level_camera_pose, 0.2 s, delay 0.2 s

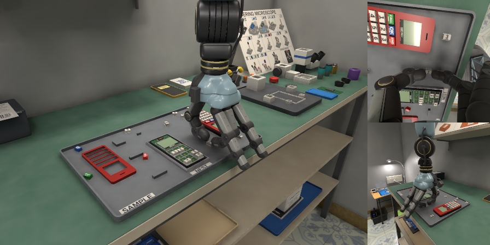R 66 331 565, 0 100 0, 69 0 -72, 11, tips 0 -18 158, 30 125 157, 0 16 160, -30 119 162. Camera 345, 0 44 90, 100 0 0
R517583391500600500569500428011t500500500i500500500m500500500r500500500

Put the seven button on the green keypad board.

R517583391500600500569500428007t500502500i500498501m500497499r500504496
